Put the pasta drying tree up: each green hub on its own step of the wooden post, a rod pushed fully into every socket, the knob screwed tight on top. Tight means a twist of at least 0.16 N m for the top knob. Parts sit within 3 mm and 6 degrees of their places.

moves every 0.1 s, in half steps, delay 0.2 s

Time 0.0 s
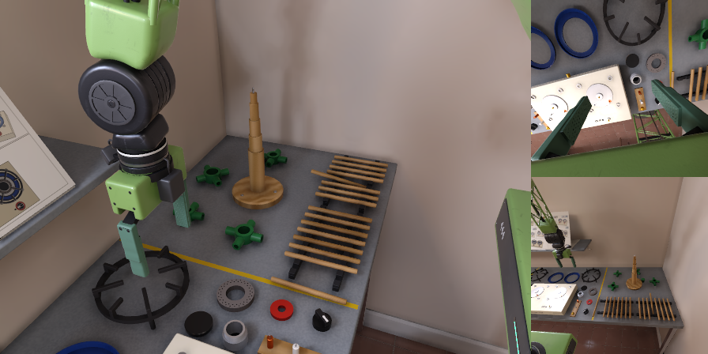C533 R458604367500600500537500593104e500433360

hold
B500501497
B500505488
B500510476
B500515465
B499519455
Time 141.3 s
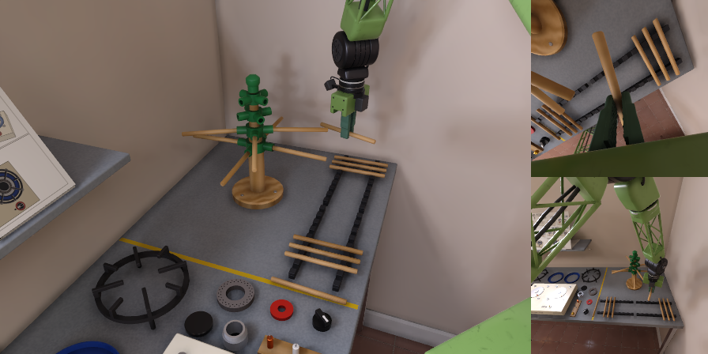C533 R550625495500600501570500572010e564460442

R432450410498516499500
R416470415498518499500
R405486423499522502500
R397496431499524502500
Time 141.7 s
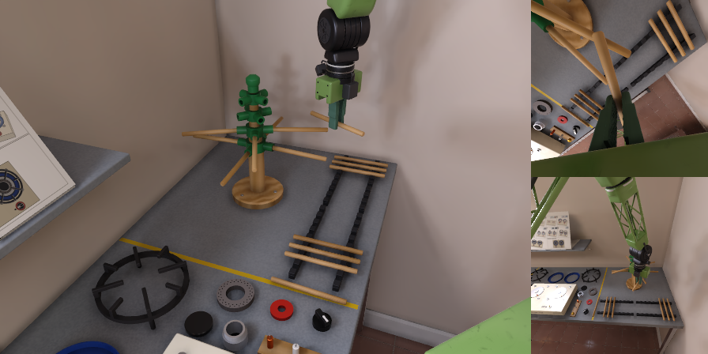C533 R535613476501600501579499562010e554447427

R394500442500524500500
R396504456500524500500
R407506473499522502500
R434506497499516502500
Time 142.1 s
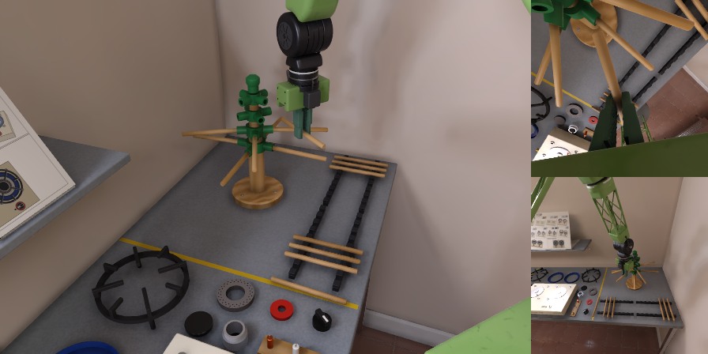C533 R512613463501600501589499546010e538446418

R462502515
R485500514
hold
hold
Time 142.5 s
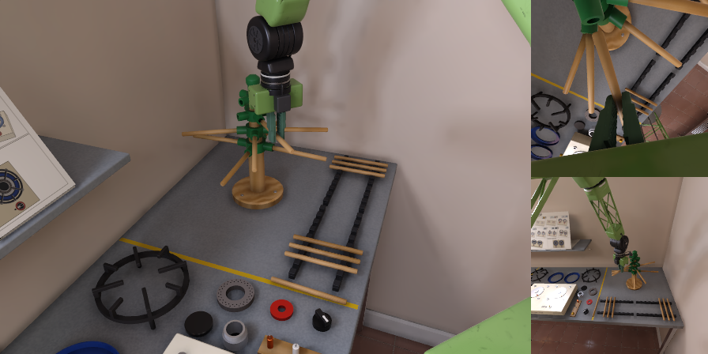C533 R503613463500600500592500539010e532448417

hold
hold
R499500504500502500500
R497500508
R497500510
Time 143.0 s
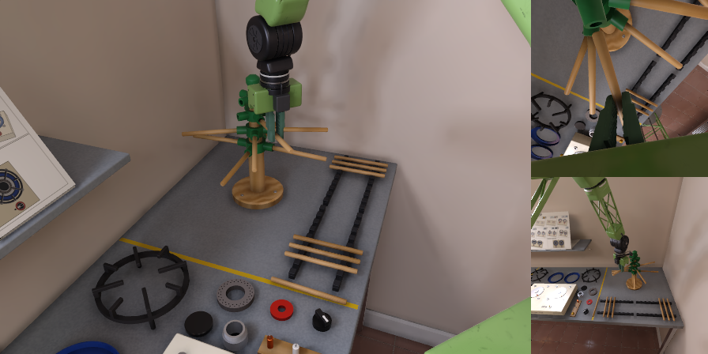C533 R502613464500600500592500539010e532448417

R497500510
R496500509
R495500511
R495500511
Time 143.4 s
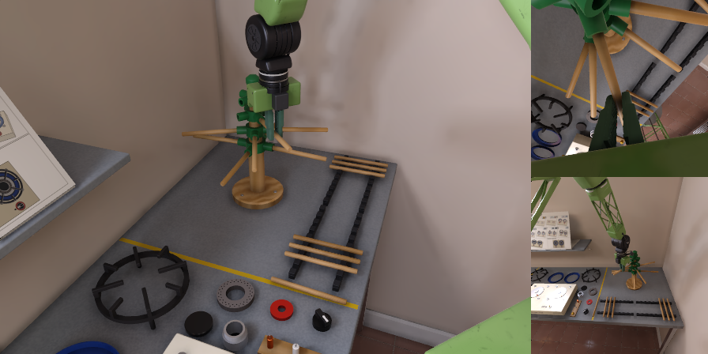C533 R502613466500600500592500538010e532449418

R496502512
R497502510
R496500509502498501500
R495498511
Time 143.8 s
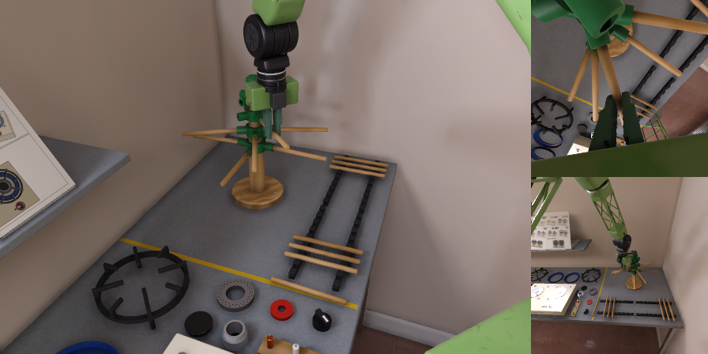C533 R501614468500600500592500538010e532450419

R496500512
R496500512
R497500508
R497500505500500500500
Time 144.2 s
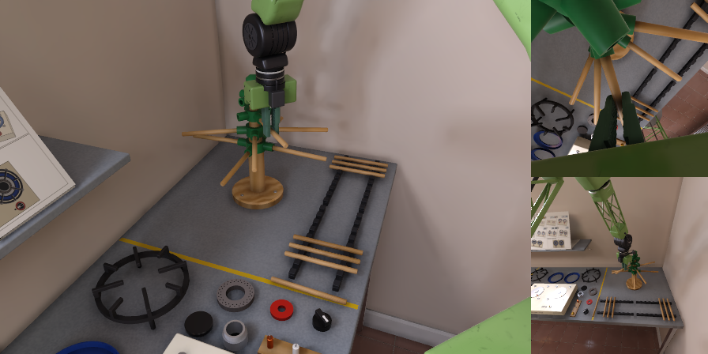C533 R500614471500600500592500539010e532451420

hold
hold
R500500500500500500500
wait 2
R499500502
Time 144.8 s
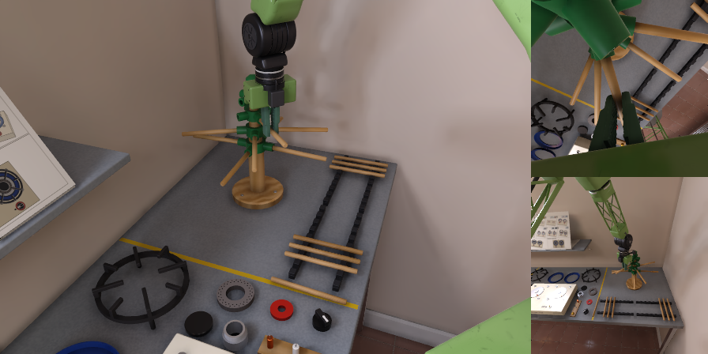C533 R500614471500600500592500539010e531451420

R499500502500500500510
hold
hold
hold
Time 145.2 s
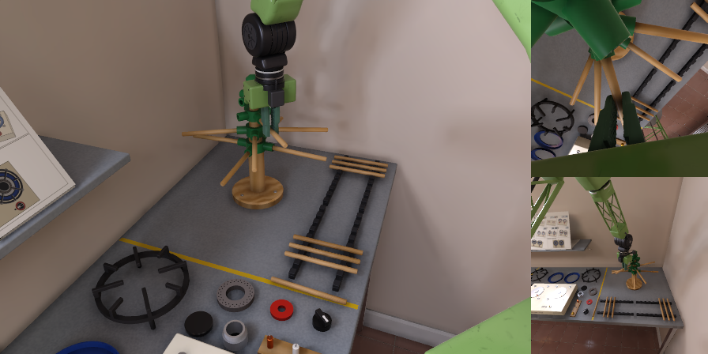C533 R500614471500600500592500539020e531451420

R500496500
R499480502
R504466501500498500500
R521464491500488500500
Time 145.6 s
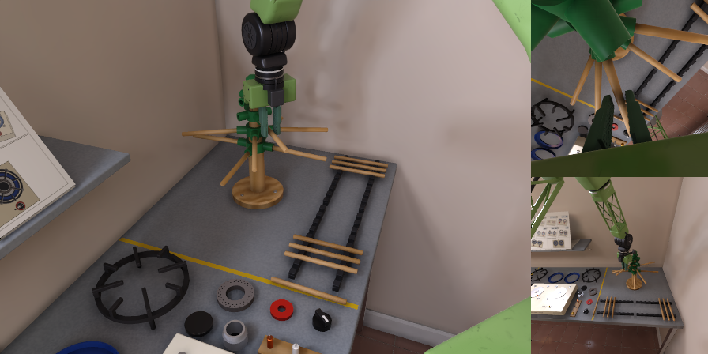C533 R499612471500600500592500539020e532450419

R540474479500478500500
R561488463500468500500
R575506450500462500500
R571538445500462500500
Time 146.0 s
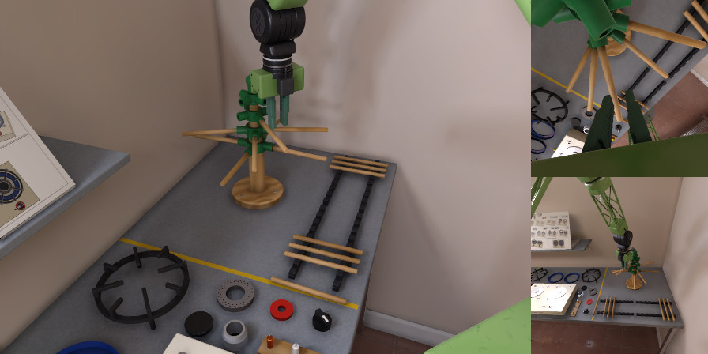C533 R508606466500600500585500553020e538443415

R559568444498466499500
R544590445498470499500
R534596446498474499500
R529600445500476500500
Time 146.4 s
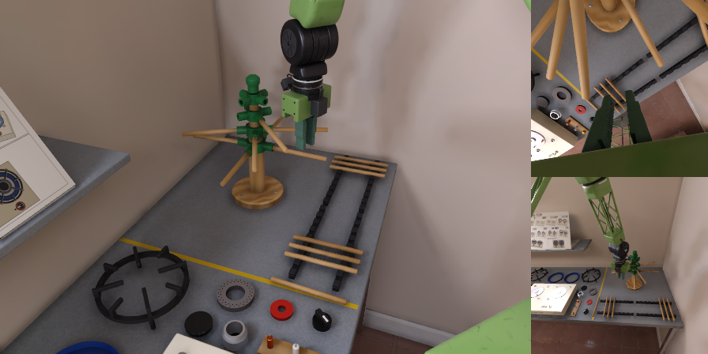C533 R522620454500600500567500574020e540447421

R527600445500474500500
R527598445500472500500
R528596447500472500500
R525592454500476500500
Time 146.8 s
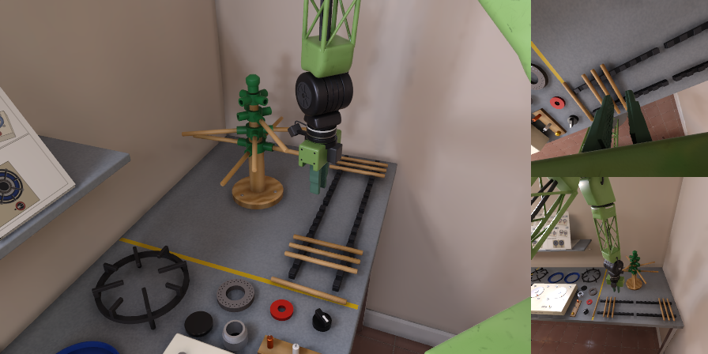C533 R528642442500600500551500586020e533464432

R520582465500480500500
R511562481
R503540495500496500500
R500520500
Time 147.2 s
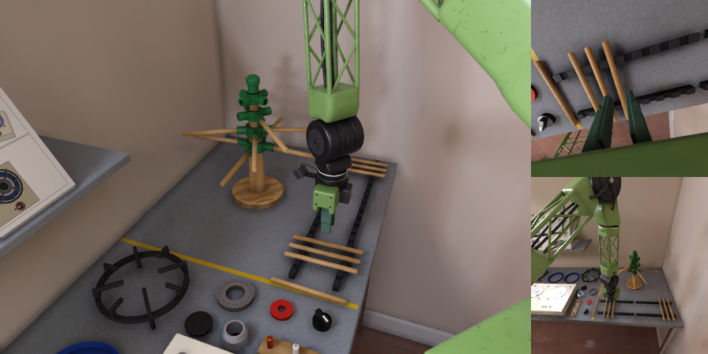C533 R532660434500600500538500593020e528481442

R500506500
hold
hold
R500514500
R500530500
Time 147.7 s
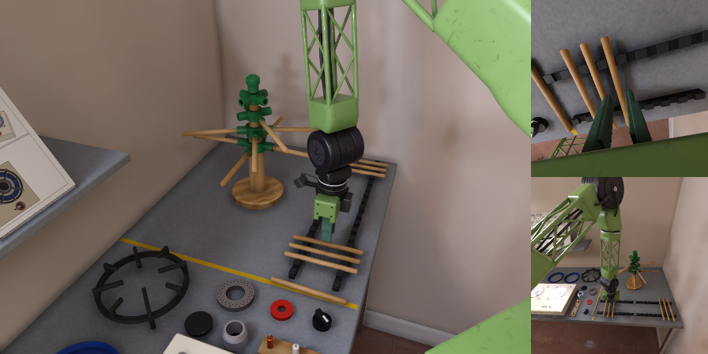C533 R532663434500600500537500593020e527484444

R500536500
R500532500
R500526500
R500522500
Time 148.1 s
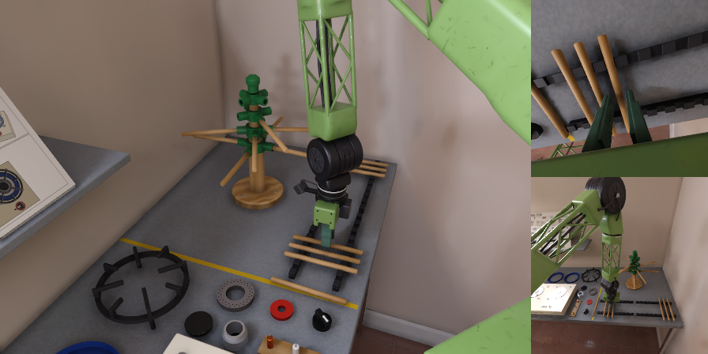C533 R532669434500600500537500593020e526491447

R500512500
hold
hold
R500500500498500499479
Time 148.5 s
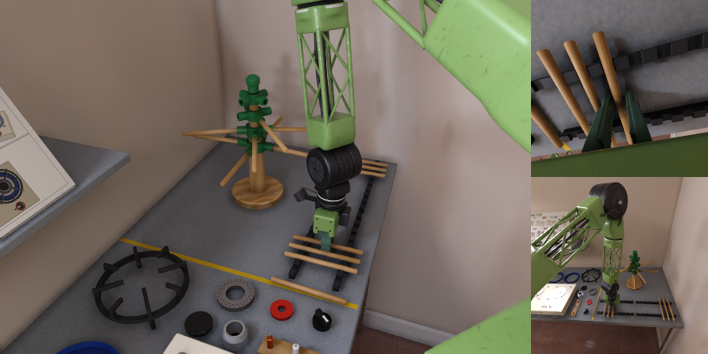C533 R532672434500600500537500593020e525495448

hold
hold
hold
hold
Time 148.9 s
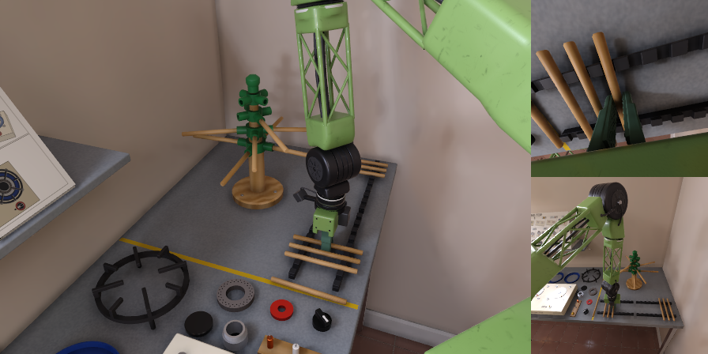C533 R532672434500600499537500593011e525495448

hold
R500496500
R500478500
R502458501
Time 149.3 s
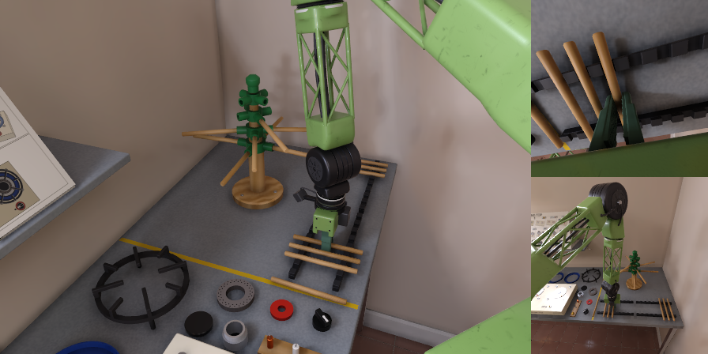C533 R532672434500600499537500593010e525494448

R502448511500496500500
R500446527500490500500
R504430547500482500500
R509414563500476500500
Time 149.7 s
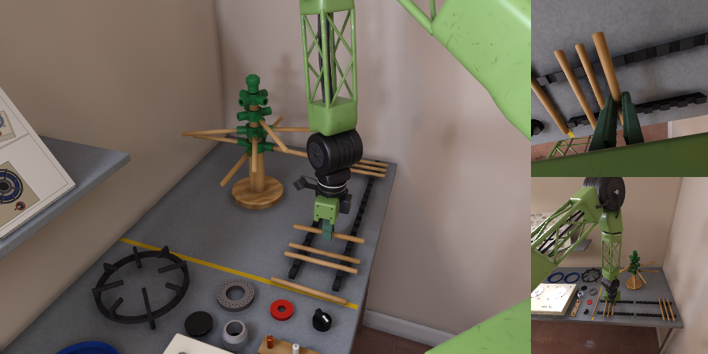C533 R532662437500600500534500594010e529483444

R510410569500476500500
R508418567500478500500
R509418573501480498500
R512414583500478500500
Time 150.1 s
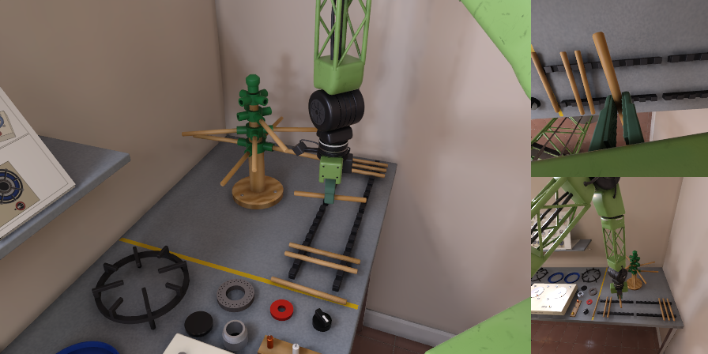C533 R534643452500600500516500599010e541465437

R514414591500478500500
R511418594500478500500
R507428601500476500500
R497440608500476500500
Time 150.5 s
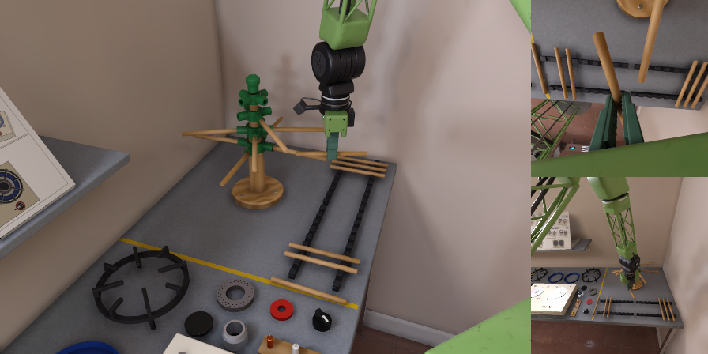C533 R537623471500600500499500600010e552453432

R480458614502474501500
R463476611502470501500
R450490602503468500500
R442500584503468500500
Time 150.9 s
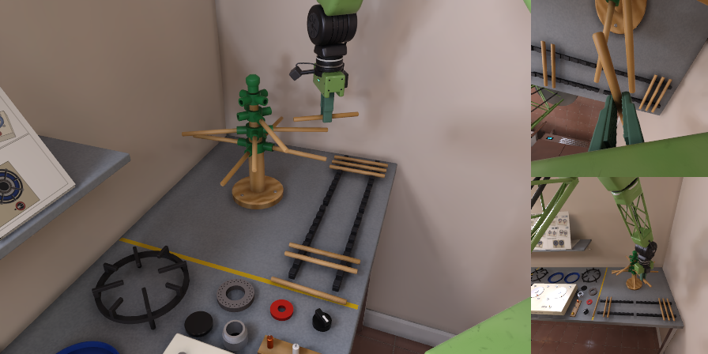C533 R533613496500600499478501598010e555455435

R446504555502474501500
R460504525502484501500
R477502508
hold
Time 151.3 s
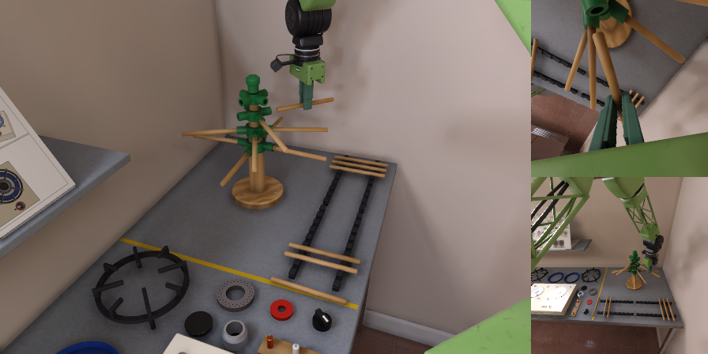C533 R522613509500600500460500592010e550462439

R497502500500500500500
hold
hold
hold
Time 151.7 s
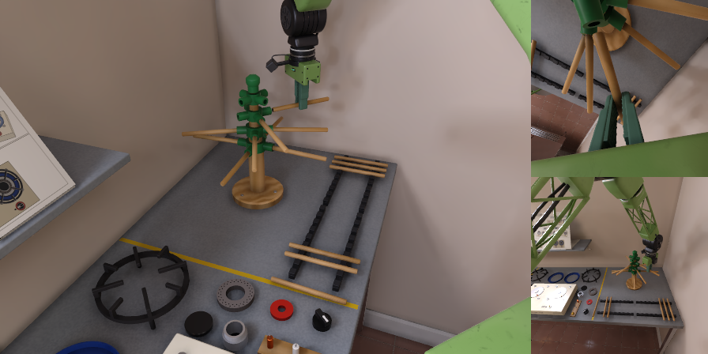C533 R521613509500600500459500591010e549462439

hold
R498500499
R493498495
R492498494
R489500495
R491500496
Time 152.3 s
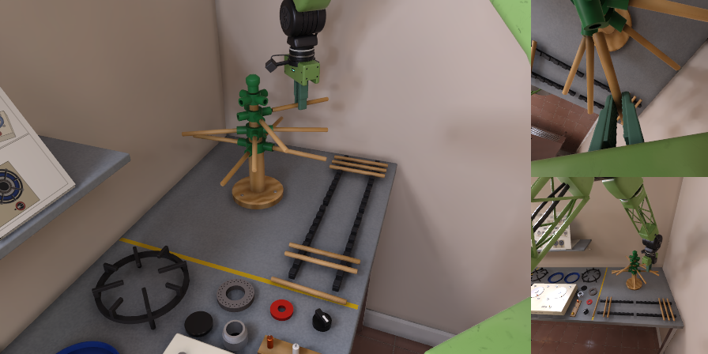C533 R520613508500600500459500591010e548462438

R491500496
R491500496
R489500495
R490500493
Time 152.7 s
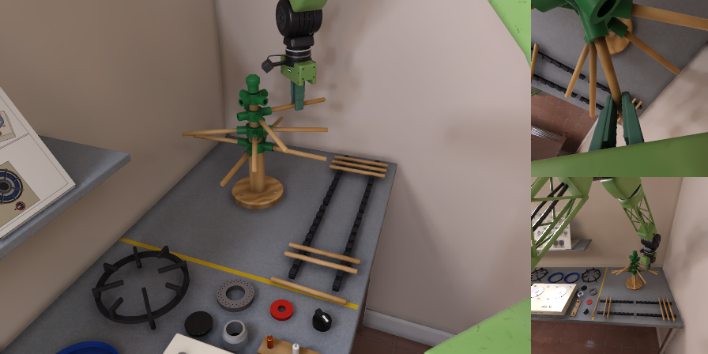C533 R517613507500600500459500591010e546462438

R492500494
R491500496500502500500
R489500495
R489500495
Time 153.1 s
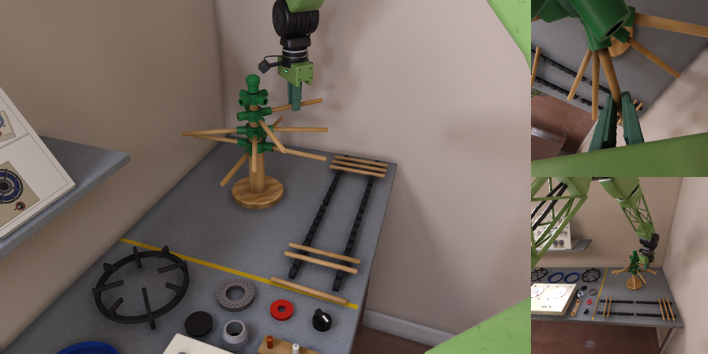C533 R515613506500600500460500592010e545462437

R489500495
hold
hold
R498500499500500500510
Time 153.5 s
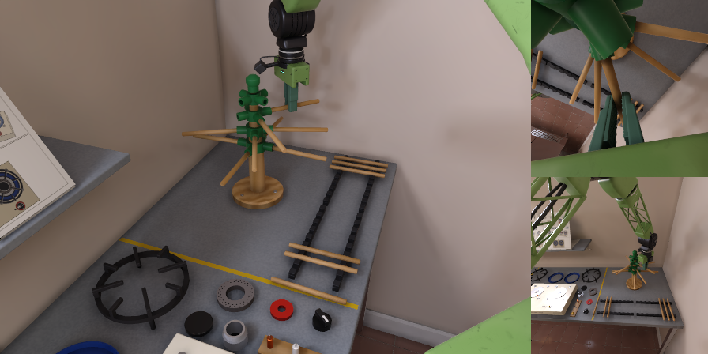C533 R513613505500600500460500592010e544462436

hold
R498500499
hold
hold
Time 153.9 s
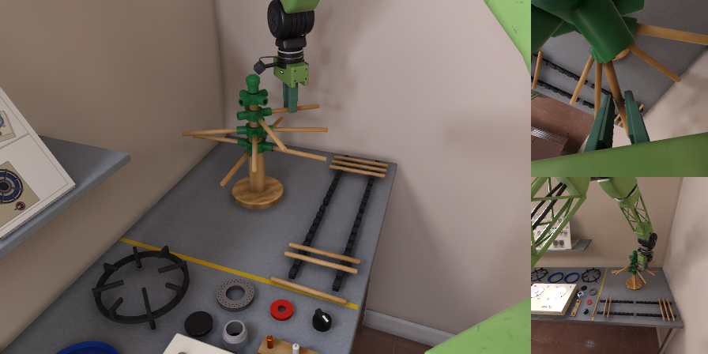C533 R513613505501600500460500592020e544462436

R500484500
R503464500500502500500
R521458495500512500500
R546466491500526500500
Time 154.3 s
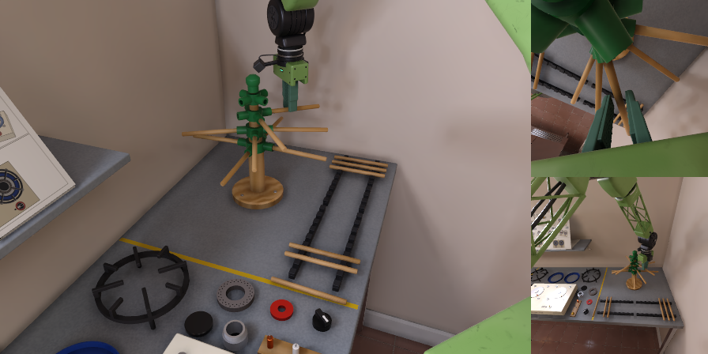C533 R513609505500600500461500592020e544460435

R571486489500538500500
R589508489500546500500
R594536496500544500500
R591562503498540499500
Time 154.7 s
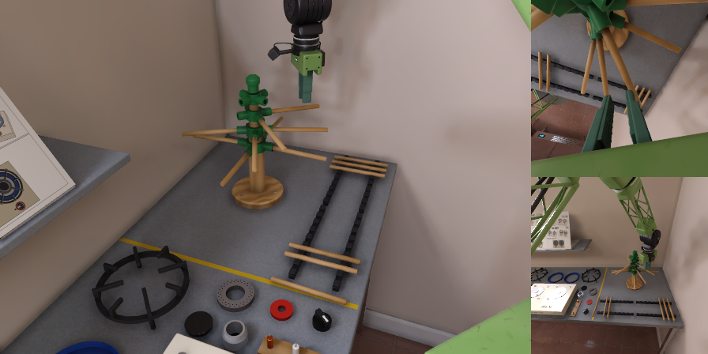C533 R528606503500600501487499599020e554454434

R578582514498532499500
R570592523500524500500
R563598528500518500500
R560600533500518500500
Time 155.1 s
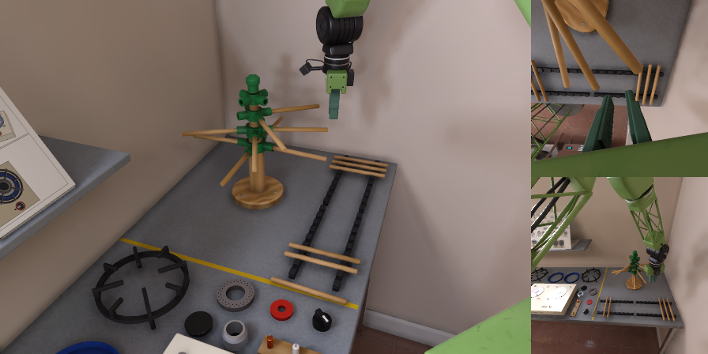C533 R546623506501600500513500599020e563463444

R559600535500520500500
R560598533502522501500
R551594529502522501500
R542588520501520498500
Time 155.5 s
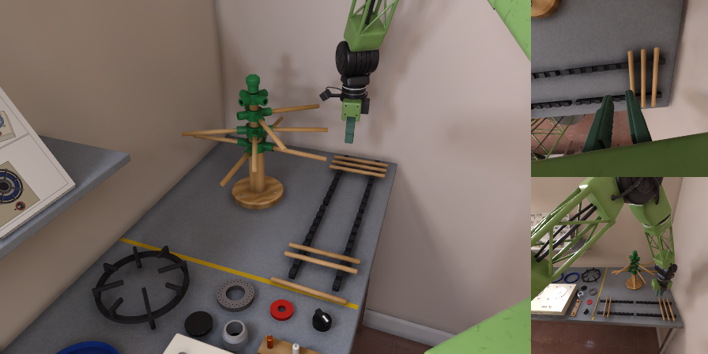C533 R559645513500600499528501596020e571481458

R525570510501512498500
R509550504
R502526501
hold
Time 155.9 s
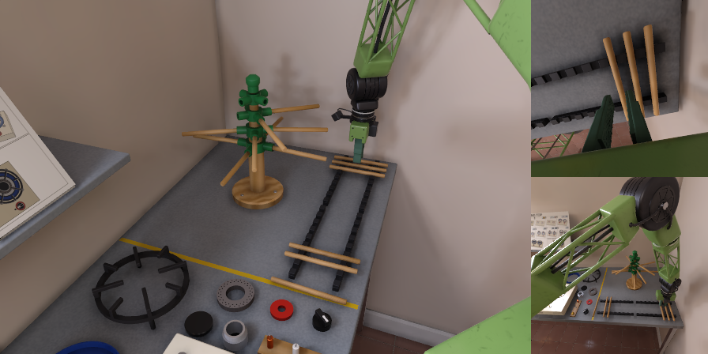C533 R565661516500600500537500593020e574495465

R500500500
hold
R500502500
R500512500
